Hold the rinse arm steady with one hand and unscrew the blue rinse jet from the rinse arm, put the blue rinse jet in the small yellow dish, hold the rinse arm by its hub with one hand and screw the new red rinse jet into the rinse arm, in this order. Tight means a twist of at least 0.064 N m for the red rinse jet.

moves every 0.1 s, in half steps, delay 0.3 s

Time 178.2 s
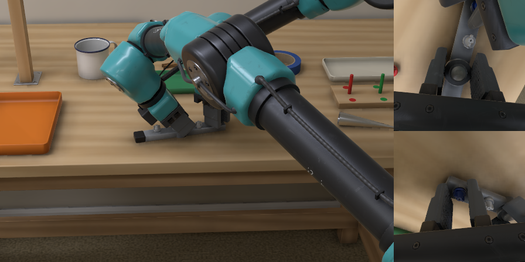C533 R513689550500600500416500445022 L496691547558579521534500406033

R500500500500602500500
R500500500502602500500
R500500500502602500500
R500500500500602500500
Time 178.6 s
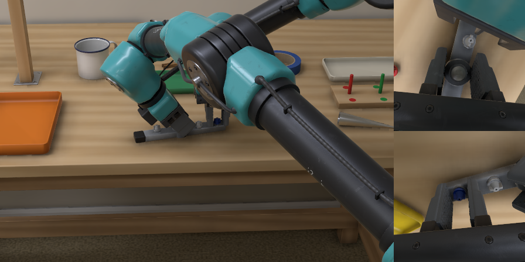C533 R513689550500600500400500509022 L496691547558579521534500406033

R500500500500604500500
R500500500500604500500
R500500500502602500500
R500500500502602500500
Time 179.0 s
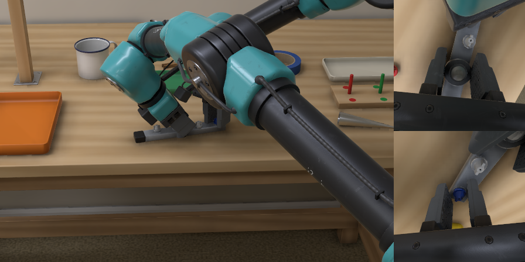C533 R513689550500600500435500576022 L496691547558579521534500406033

R500500500500602500500
R500500500500602500500
R500502500500602500500
R500502500500602500500
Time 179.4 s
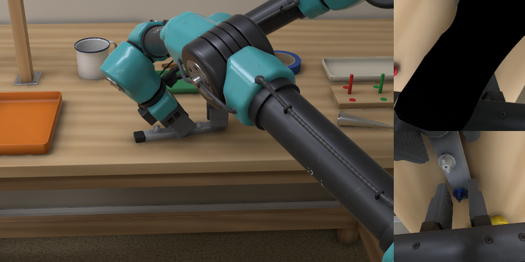C533 R513689550500600501506499600022 L496691547558579521534500406033

R500500500500602500500
R500500500500602500500
R500500500502602500500
R500500500502602500500
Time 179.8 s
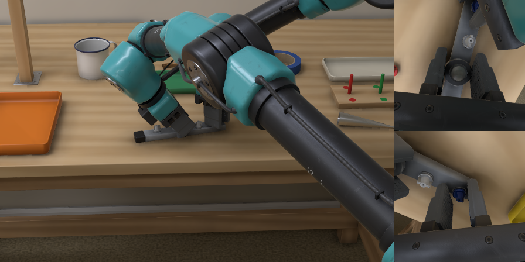C533 R513689550500600500580500560022 L496691547558579521534500406033

R500500498500602500500
R500500500500604500500
R500500500500594500478
R500500500500558500500
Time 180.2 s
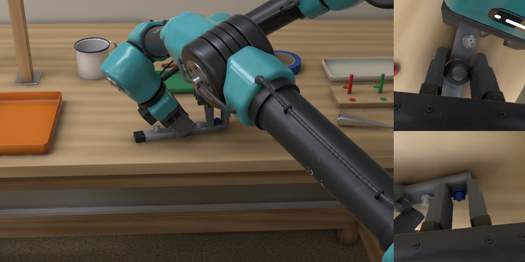C533 R513689550500600501600500497022 L496691547558579521534500406033

R500500500500512500500
R500500500500460500500
R500500500500422500500
R500500500500404500500
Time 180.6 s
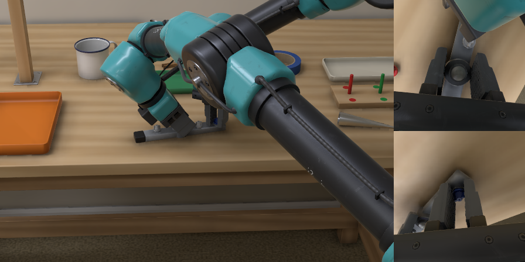C533 R513689550500600500591500460014 L496691547558579521534500406033

R500500500500398500500
R500500500498398500500
R500500500498398500500
R500500500498398500500
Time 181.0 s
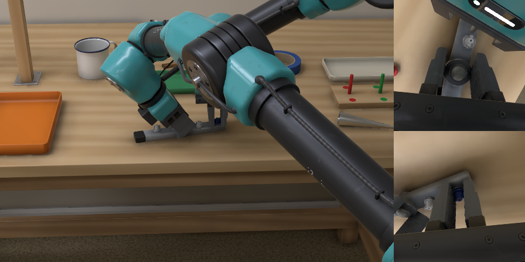C533 R513689550500600501595499530014 L496691547558579521534500406033

R500500500498396500500
R500500500498396500500
R500500500498398500500
R500500500498398500500
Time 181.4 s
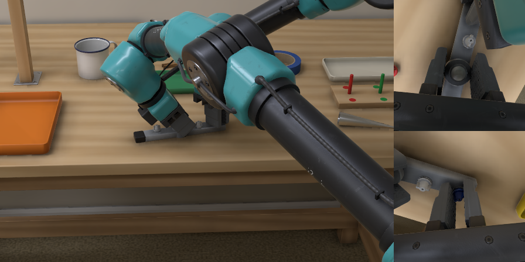C533 R513689550501600501556499583014 L496691547558579521534500406033

R500500500498398500500
R500500500498398500500
R500500500498398500500
R500500500498398500500
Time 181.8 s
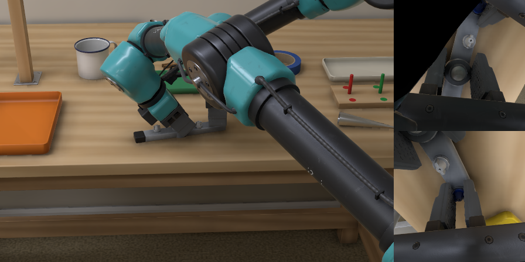C533 R513689550501600501482499598014 L496691547558579521534500406033

R500500500498398500500
R500500500498398500500
R500500500500396500500
R500500500500398500500
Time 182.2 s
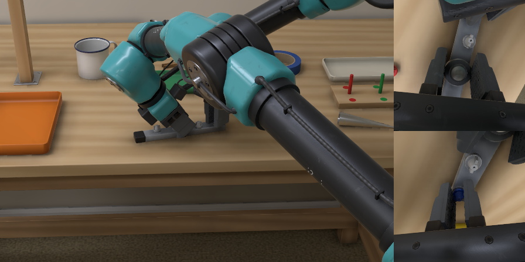C533 R513689550500600501414500551014 L496691547558579521534500406033

R500500500500398500500
R500500500498398500500
R500500500498398500500
R500500500500398500500
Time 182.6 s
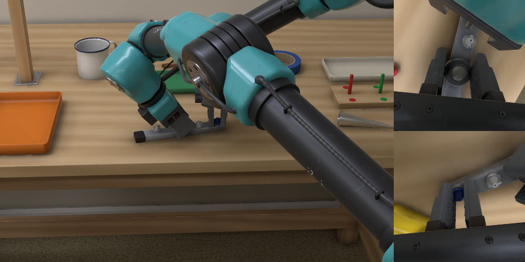C533 R513689550500600501403500476014 L496691547558579521534500406033

R500500500500406500500
R500500500500442500500
R500500500500478500510
R500500500498496500508
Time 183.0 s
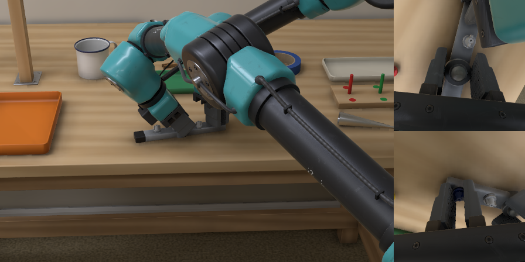C533 R513689550500600501441501419014 L496691547558579521534500406033

hold
hold
hold
hold
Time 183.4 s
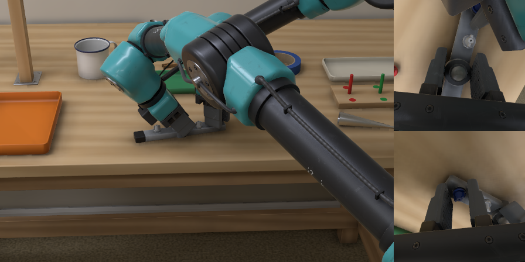C533 R513689550500600500445500417022 L496691547558579521534500406033

R500500500502544500500
R500500500502586500500
R500500500500600500500
R500500500500602500500
R500500500502604500500
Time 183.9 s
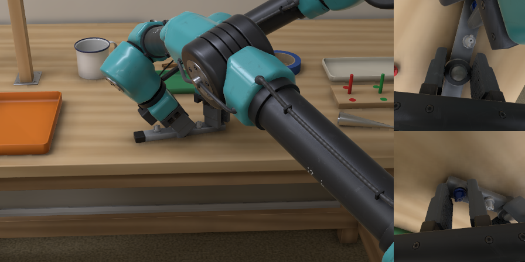C533 R513689550500600501422501438022 L496691547558579521534500406033

R500500498502602500500
R500500500500602500500
R500500500500602500500
R500500500500602500500
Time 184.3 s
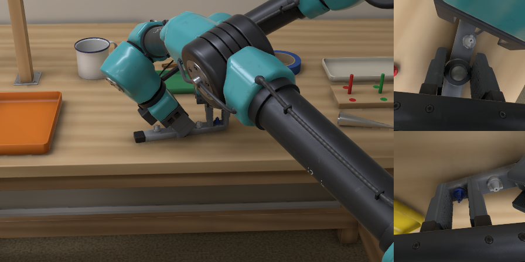C533 R513689550500600501400500509022 L496691547558579521534500406033

R500500500500604500500
R500500500500602500500
R500500500502602500500
R500500500501602498500
